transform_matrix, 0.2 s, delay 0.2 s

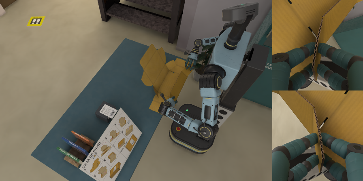R 256 -172 835, -3 74 -68, 57 -54 -61, 0, tips 18 -5 130, 19 8 131, -19 9 132, -19 -4 129. L 255 187 835, -3 -73 -68, -56 -55 62, 0, tips 18 6 128, 19 -7 131, -19 -8 131, -19 5 129. Base. Camera 108 932 2121, 29 -46 -84, -88 -48 -4
right matrix: 0.819 0.573 -0.031 0.256 0.407 -0.542 0.735 -0.172 0.404 -0.615 -0.677 0.835; gripper: 0.000; thumb: 0.018 -0.005 0.130; index: 0.019 0.008 0.131; middle: -0.019 0.009 0.132; ring: -0.019 -0.004 0.129
left matrix: 0.825 -0.564 -0.031 0.255 -0.402 -0.547 -0.734 0.187 0.397 0.618 -0.679 0.835; gripper: 0.000; thumb: 0.018 0.006 0.128; index: 0.019 -0.007 0.131; middle: -0.019 -0.008 0.131; ring: -0.019 0.005 0.129
base: 0.000 0.000 0.000

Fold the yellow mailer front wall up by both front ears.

right matrix: 0.782 0.624 -0.009 0.253 0.413 -0.507 0.757 -0.173 0.467 -0.595 -0.654 0.835; thumb: 0.018 0.013 0.121; index: 0.020 -0.022 0.111; middle: -0.018 -0.024 0.110; ring: -0.018 0.016 0.116
left matrix: 0.782 -0.623 0.001 0.252 -0.409 -0.514 -0.755 0.189 0.470 0.590 -0.656 0.835; thumb: 0.019 -0.007 0.122; index: 0.020 0.022 0.112; middle: -0.018 0.024 0.108; ring: -0.018 -0.019 0.114
